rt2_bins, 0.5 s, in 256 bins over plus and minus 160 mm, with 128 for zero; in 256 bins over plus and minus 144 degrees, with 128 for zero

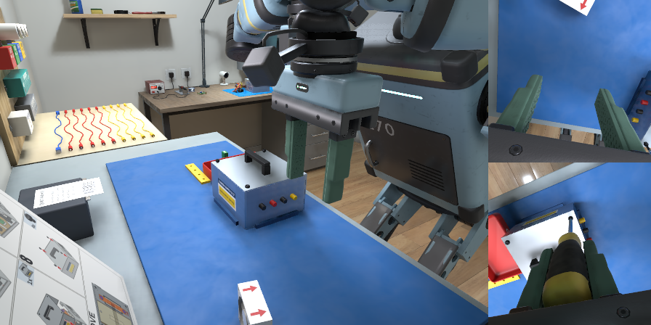R 425 28 243, -3 0 -100, 12 99 -1, 29. L 560 224 202, 0 -1 -100, 1 -100 1, 55. Base. Camera 779 472 365, -42 -81 -40, -88 47 -1

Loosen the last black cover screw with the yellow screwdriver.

0 134 128 144 128 128 94 255 128 128 128 128 128 128 127 128 128 128
